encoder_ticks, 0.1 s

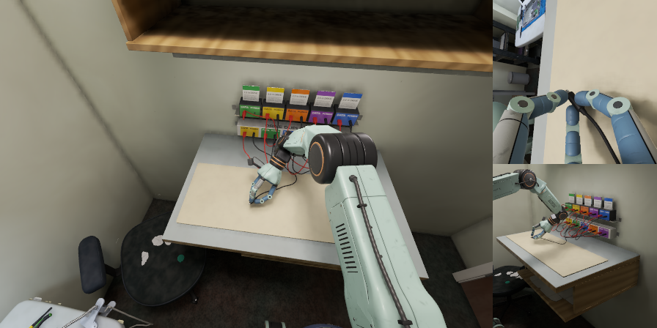R joints -12 64 66 -146 -84 -148, 450 247 867, -62 45 -65, 53 -38 -76, 12, tips 0 -19 147, 11 2 145, -11 3 145. Torso joints 306. Base. Head 8 50. Camera 46 221 1555, 64 9 -77, 14 -99 0
1910,2778,2796,384,1097,365,12,0,-19,147,11,2,145,-11,3,145,306,0,0,2048,2140,2616

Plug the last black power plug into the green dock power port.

1909,2758,2806,383,1087,372,0,0,-19,147,-1,1,139,1,2,140,306,0,0,2048,2140,2616
